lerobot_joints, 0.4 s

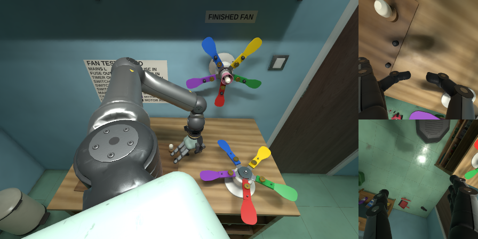R joints -38 143 47 102 -76 37 54, 521 -270 453, 0 0 -100, 0 100 0, 126, tips 0 -75 145, 23 74 147, 0 74 147, -23 74 147. L joints 91 82 -123 106 -61 -8 -75, 363 485 93, -3 0 -100, 99 -13 -3, 29, tips 0 24 128, 23 -101 131, 0 -22 131, -23 -98 133. Torso joints 872. Base. Head 64 42. Camera 91 77 785, 32 66 -67, 90 -44 0
{"right_j1.pos": -37.8, "right_j2.pos": 143.4, "right_j3.pos": 47.4, "right_j4.pos": 101.7, "right_j5.pos": -75.8, "right_j6.pos": 37.4, "right_j7.pos": 54.2, "right_grip.pos": 100, "right_thumb_x.pos": 0.0, "right_thumb_y.pos": -75.3, "right_thumb_z.pos": 145.1, "right_index_x.pos": 23.0, "right_index_y.pos": 73.6, "right_index_z.pos": 146.7, "right_middle_x.pos": 0.0, "right_middle_y.pos": 73.6, "right_middle_z.pos": 146.7, "right_ring_x.pos": -23.0, "right_ring_y.pos": 73.6, "right_ring_z.pos": 146.7, "left_j1.pos": 91.1, "left_j2.pos": 81.6, "left_j3.pos": -123.0, "left_j4.pos": 106.2, "left_j5.pos": -60.7, "left_j6.pos": -7.7, "left_j7.pos": -75.0, "left_grip.pos": 23, "left_thumb_x.pos": 0.0, "left_thumb_y.pos": 24.3, "left_thumb_z.pos": 128.5, "left_index_x.pos": 23.0, "left_index_y.pos": -100.5, "left_index_z.pos": 131.1, "left_middle_x.pos": 0.0, "left_middle_y.pos": -21.9, "left_middle_z.pos": 130.5, "left_ring_x.pos": -23.0, "left_ring_y.pos": -97.9, "left_ring_z.pos": 133.3, "t1.pos": 871.9, "forward.pos": 0.0, "left.pos": 0.0, "turn_left.pos": 0.0, "pan.pos": 63.8, "tilt.pos": 42.3}

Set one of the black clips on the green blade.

{"right_j1.pos": -37.9, "right_j2.pos": 143.5, "right_j3.pos": 47.3, "right_j4.pos": 101.4, "right_j5.pos": -75.7, "right_j6.pos": 37.4, "right_j7.pos": 54.1, "right_grip.pos": 100, "right_thumb_x.pos": 0.0, "right_thumb_y.pos": -75.3, "right_thumb_z.pos": 145.1, "right_index_x.pos": 23.0, "right_index_y.pos": 73.6, "right_index_z.pos": 146.8, "right_middle_x.pos": 0.0, "right_middle_y.pos": 73.6, "right_middle_z.pos": 146.8, "right_ring_x.pos": -23.0, "right_ring_y.pos": 73.6, "right_ring_z.pos": 146.8, "left_j1.pos": 84.8, "left_j2.pos": 90.3, "left_j3.pos": -125.0, "left_j4.pos": 104.1, "left_j5.pos": -51.9, "left_j6.pos": -8.3, "left_j7.pos": -65.4, "left_grip.pos": 23, "left_thumb_x.pos": 0.0, "left_thumb_y.pos": 24.4, "left_thumb_z.pos": 128.6, "left_index_x.pos": 23.0, "left_index_y.pos": -103.4, "left_index_z.pos": 128.2, "left_middle_x.pos": 0.0, "left_middle_y.pos": -22.2, "left_middle_z.pos": 130.7, "left_ring_x.pos": -23.0, "left_ring_y.pos": -102.5, "left_ring_z.pos": 128.6, "t1.pos": 871.9, "forward.pos": 0.0, "left.pos": 0.0, "turn_left.pos": 0.0, "pan.pos": 63.8, "tilt.pos": 42.3}
